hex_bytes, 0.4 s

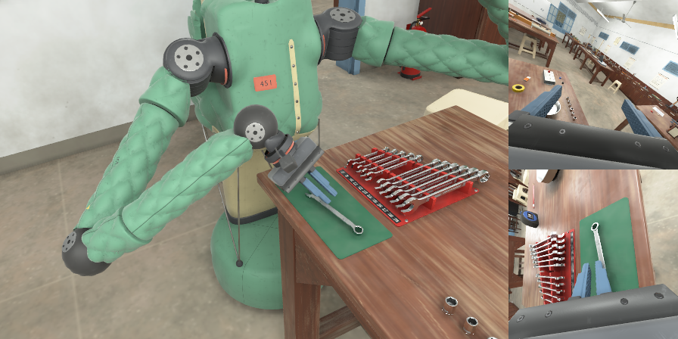R 111 561 650, 67 71 -21, -70 52 -49, 10. L 389 175 699, -15 9 -98, -95 -29 12, 110. Camera 603, -4 60 80, 100 8 0

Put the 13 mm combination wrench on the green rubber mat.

89D7626FC8008008009238007FF7FF801800800000
